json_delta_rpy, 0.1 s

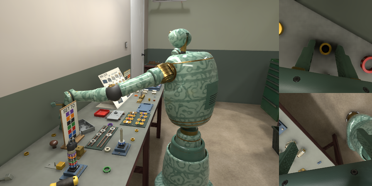R 399 -399 198, 1 0 -100, -100 -10 -1, 110. L 514 695 17, 25 25 -93, 71 -71 0, 38. Base. Camera -537 1114 558, 65 -70 -30, -73 -68 0

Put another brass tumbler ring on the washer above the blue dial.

{"left": {"grip": 0.00}}
